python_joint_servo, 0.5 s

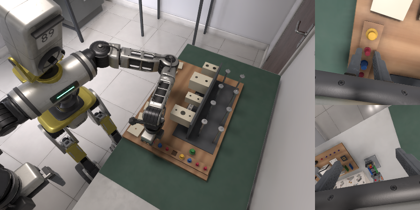R joints 150 36 -125 81 -47 104 -145, 420 -240 370, 0 0 -100, 0 100 0, 110. L joints 77 41 -78 108 82 -96 79, 418 151 57, 0 0 -100, -23 97 0, 23. Torso joints 384. Base. Camera 671 -102 877, -37 41 -83, 74 67 0
right.servo_j([2.614, 0.636, -2.179, 1.406, -0.816, 1.818, -2.534])
right.gripper.move(0.110)
left.servo_j([1.344, 0.721, -1.357, 1.887, 1.434, -1.680, 1.377])
left.gripper.move(0.023)
torso.move(0.384)
base.move(0.000, 0.000, 0.000)

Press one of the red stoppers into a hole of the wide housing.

left.servo_j([1.320, 0.721, -1.369, 1.885, 1.407, -1.658, 1.374])
